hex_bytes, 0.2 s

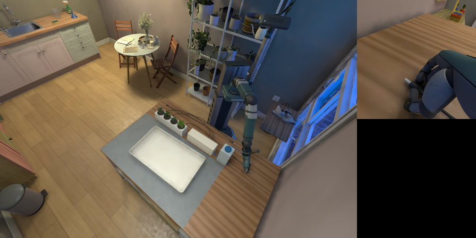R 626 1336 537, 40 87 -27, -55 0 -84, 9, tips 17 29 105, 18 64 106, 6 43 73. Base. Camera 2159, 1 77 63, 100 -2 0

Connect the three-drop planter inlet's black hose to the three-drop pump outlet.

7C97F1815800800800DCD800800800800800800800800800800800800
